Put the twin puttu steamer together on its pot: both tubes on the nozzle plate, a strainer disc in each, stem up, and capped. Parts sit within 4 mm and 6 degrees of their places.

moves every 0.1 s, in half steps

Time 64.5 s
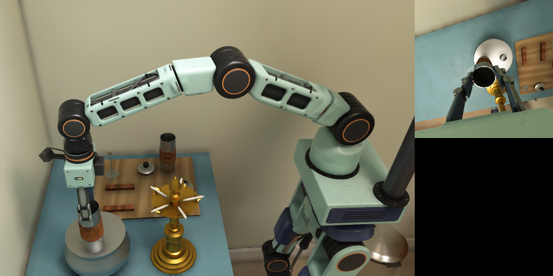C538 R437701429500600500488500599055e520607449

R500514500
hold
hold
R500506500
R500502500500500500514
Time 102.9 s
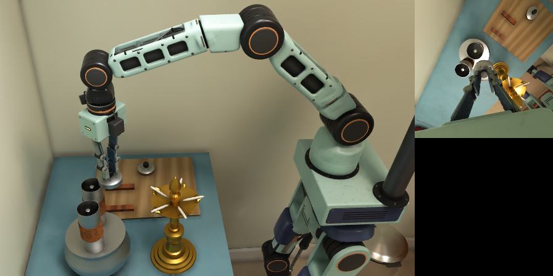C538 R447679442501600500555499584019e531588454

R448516428
R459516443
R473516462
R484514479
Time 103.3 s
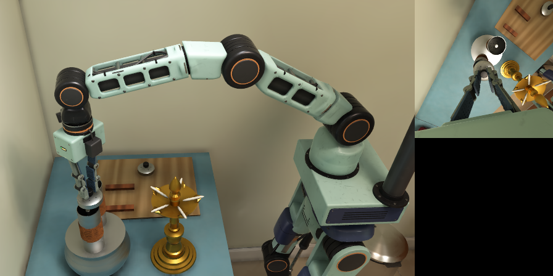C538 R438682429501600500555499584019e523601448

R492510491
R497506496
hold
hold
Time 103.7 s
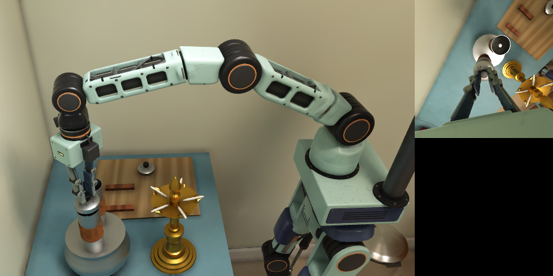C538 R437684428500600500555500584019e522602447

hold
R498506502
R496514503
R496520503
R498524500
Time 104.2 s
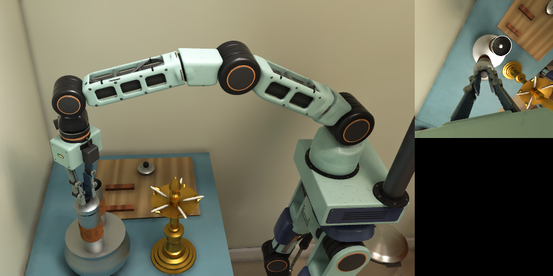C538 R437686428500600500555500584019e522604447

R500524500
R500522500
R500516500
R500512500
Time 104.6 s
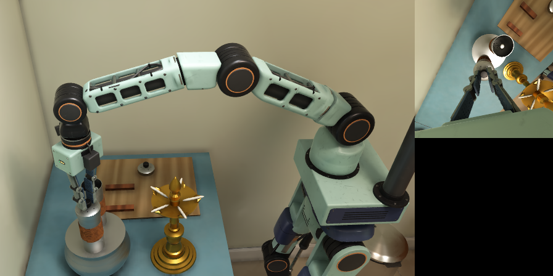C538 R437690428500600500555500584019e521605447

hold
R498508500
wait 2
R498504500
R498502500500500500513
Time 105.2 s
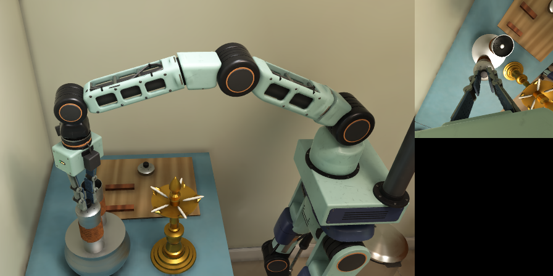C538 R437690428500600500555500584019e521605447

hold
hold
R500498500
hold
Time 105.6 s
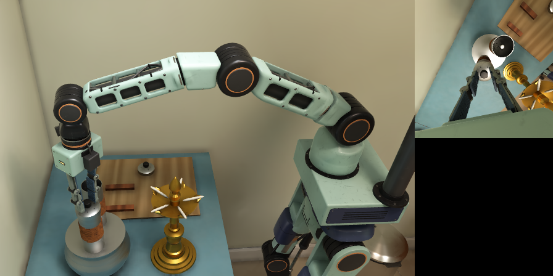C538 R437691429500600500555500584032e521605447

hold
hold
R500492500
R500482500
R501464508
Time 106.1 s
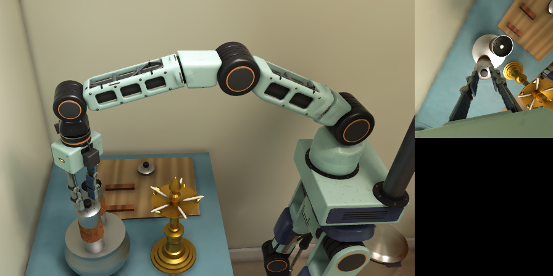C538 R437688429500600500555500584032e522604447

R504454520
R511462549
R518482578
R522504596
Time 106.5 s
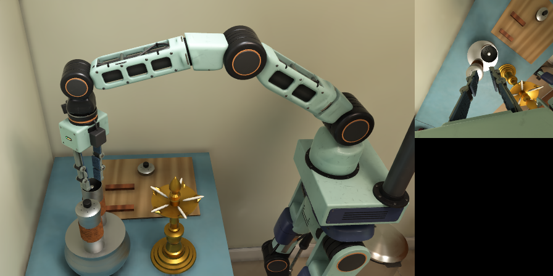C538 R440682441500600500555500584032e525597452

R522518600500500500503
R521530602
R523536602
R522540600e505488550
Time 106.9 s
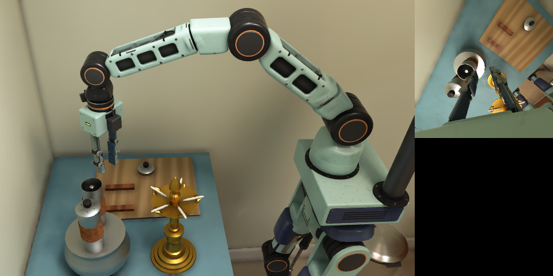C538 R445688463500600500555500584035e528590462

R522540598
R520542598
R520546598
R522548596502500500503
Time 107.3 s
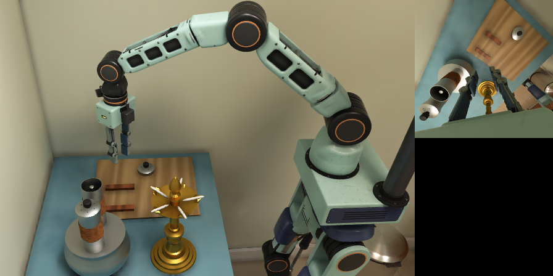C538 R449698484500600500554500584035e528590473

R521548594
R521550594
R519552594
R519554592
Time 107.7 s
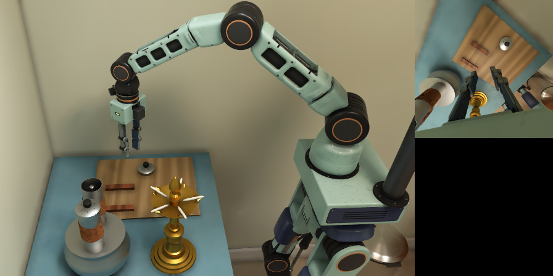C538 R454709505500600500554500584038e527594483

R520558588
R520562586
R518566584
R516572576
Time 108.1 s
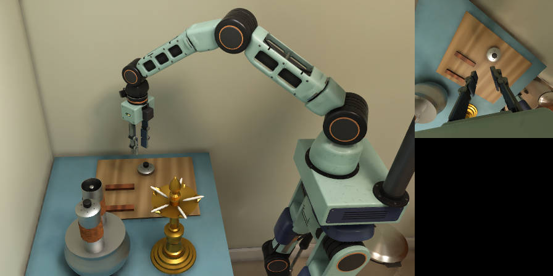C538 R458723523501600500554500584038e525602494

R515576568
R512574553
R506562533
R505548517
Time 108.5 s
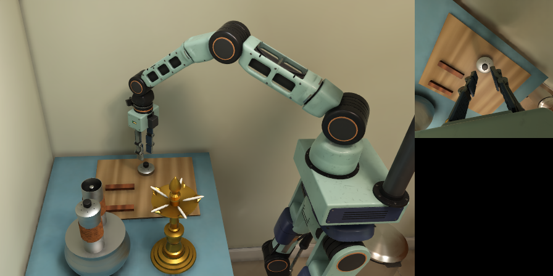C538 R461738533501600500554500584038e523613502

R501532508
R500518502
R500508500
hold
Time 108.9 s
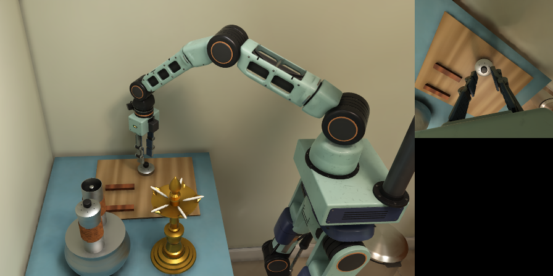C538 R461742534500600500554500584038e522617502

hold
hold
R500504500
R500512500
R500524500
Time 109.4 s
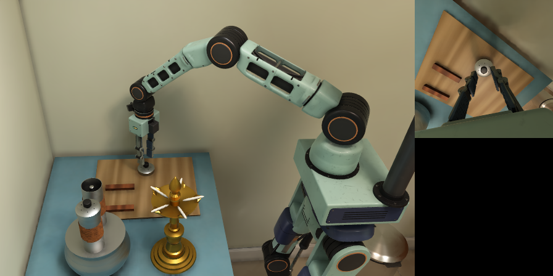C538 R461744534500600500554500584038e522617503

R500532500
R502530500
R502524500
R500514500
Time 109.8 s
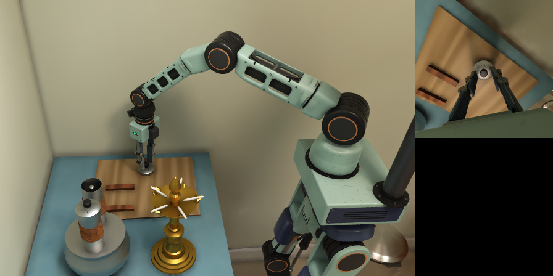C538 R461749534500600500554500584038e520622503

R500508500
hold
hold
R500500500500500500470
hold
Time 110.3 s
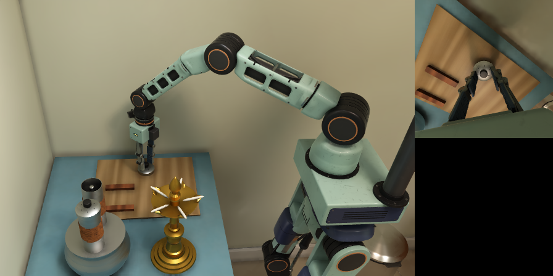C538 R461750534500600500554500584035e520622503

hold
hold
hold
hold
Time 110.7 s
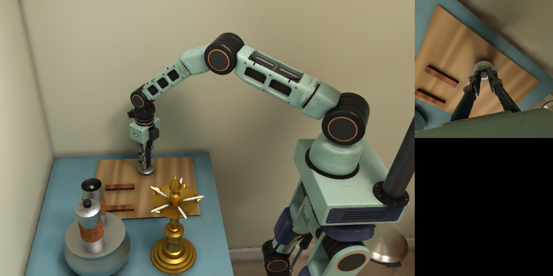C538 R461750534500600500554500584019e520623503

hold
hold
R500492498
R499480496
R494460481
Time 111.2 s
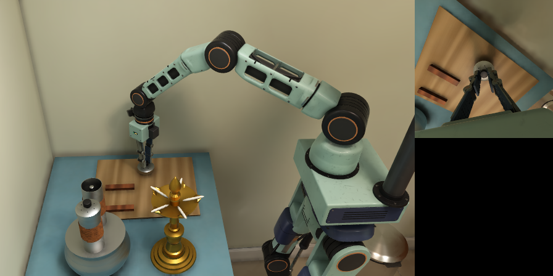C538 R461747533500600500554500584019e521621503

R489440461
R481426440
R479422429
R478420423
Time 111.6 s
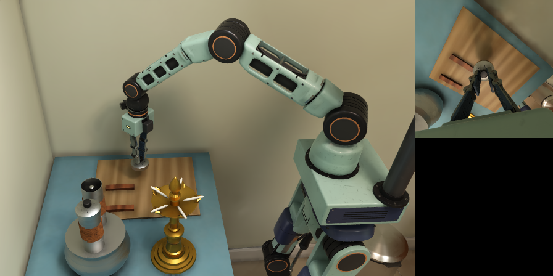C538 R457733522500600501554500584019e522609495

R478422423
R478424423
R475426421
R475426421
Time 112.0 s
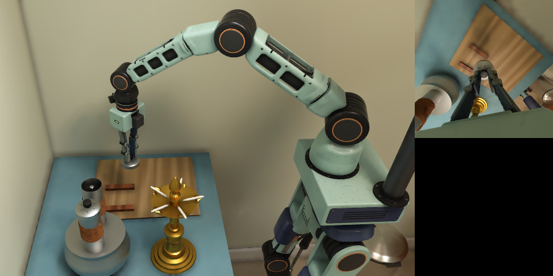C538 R451714503500600501554499584019e524599484

R475426421
R477426421
R477426419
R475428419
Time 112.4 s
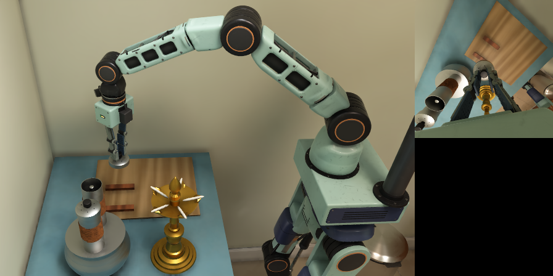C538 R446698485500600501554499584019e526594474

R475430419
R475432417
R474434415
R474442413498500500500
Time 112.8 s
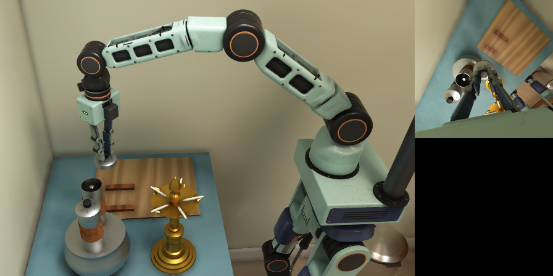C538 R440683467500600501554499584019e526593466

R473452411
R475476417
R479502433
R486522458
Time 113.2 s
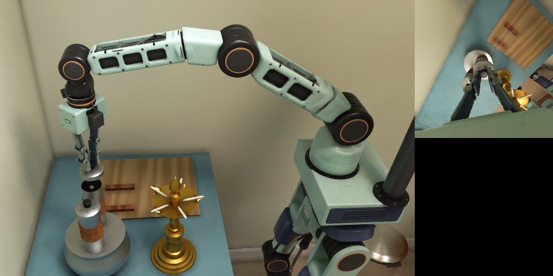C538 R436679451500600500554499584019e523599458

R493530483
R497524494
R500514498
hold
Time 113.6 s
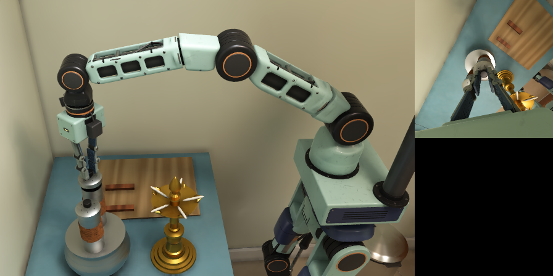C538 R435684449500600500555500584019e522601457

hold
hold
R500508500
R502516502
R502522502
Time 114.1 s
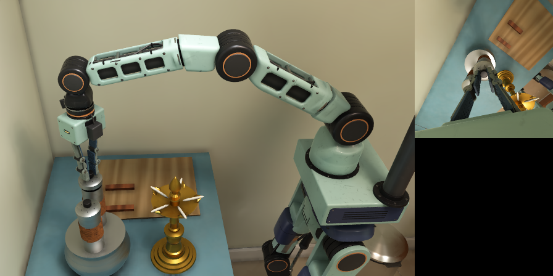C538 R435686449500600500554500584019e521601457

R500522500
R500524500
R500522500
R500516500
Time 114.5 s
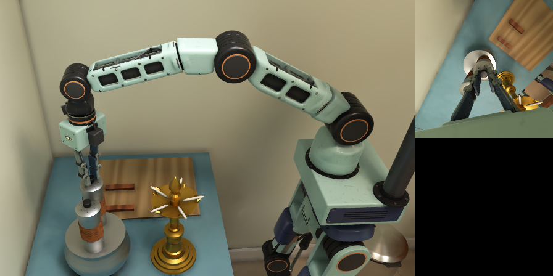C538 R435690449500600500554500584019e521602457

R500512500
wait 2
R500504500
R500502500500500498513
hold
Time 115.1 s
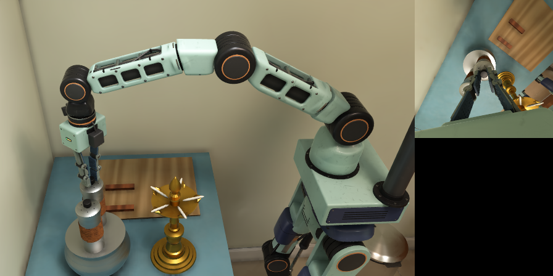C538 R435691449500600500554500584020e521602457

R500502500500500500500
R500498500
hold
hold
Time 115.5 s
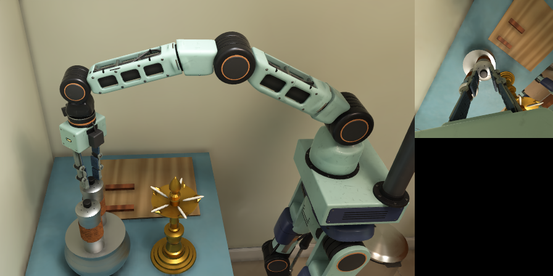C538 R435691449500600500554500584032e521602457

hold
R500492500
R502482500
R506458501
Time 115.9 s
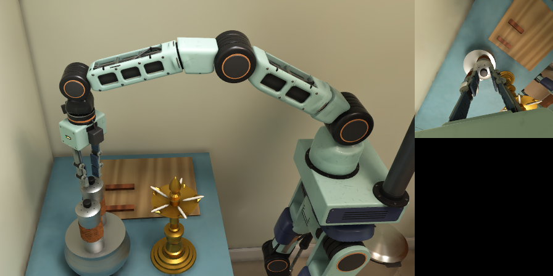C538 R435688449500600500554500584032e521602457

R515436503
R531426504
R543430504
R542448505
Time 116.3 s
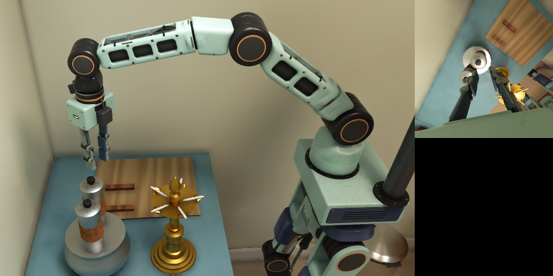C538 R442673450500600500554500584032e528591457

R533466504
R521484502
R510494500
hold
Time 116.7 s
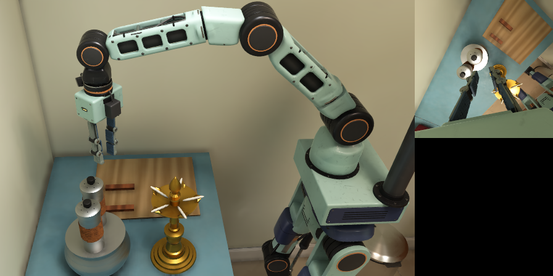C538 R446670450500600500554500584032e533585458

hold
hold
hold
hold
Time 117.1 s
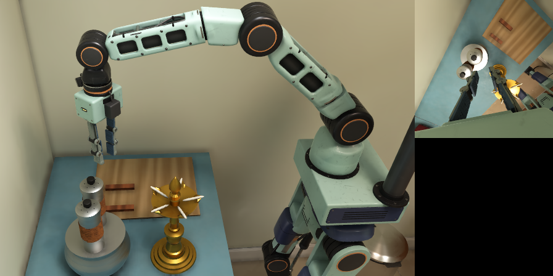C538 R446670450500600500554500584032e533585458

hold
hold
hold
hold
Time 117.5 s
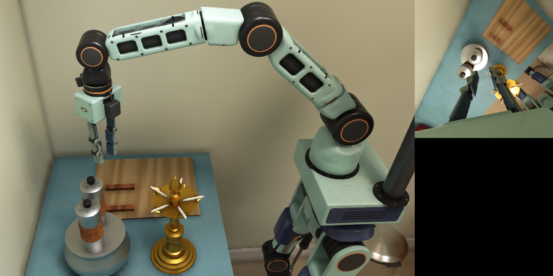C538 R446670450500600500554500584032e533585458

done
